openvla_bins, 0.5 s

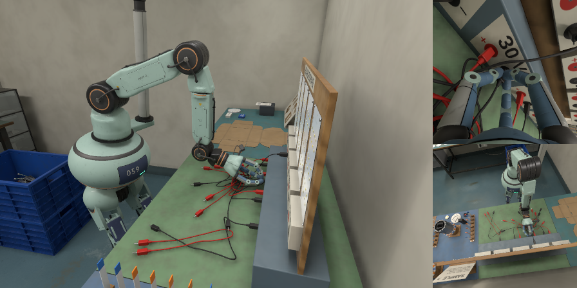R 172 132 951, 90 44 -6, -4 -6 -100, 3, tips 0 -11 146, 3 2 142, -9 9 146. Base. Camera 556, -1 -92 -40

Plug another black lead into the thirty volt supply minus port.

129 128 127 128 128 128 0 128 109 138 147 139 142 108 140 144 128 128 128
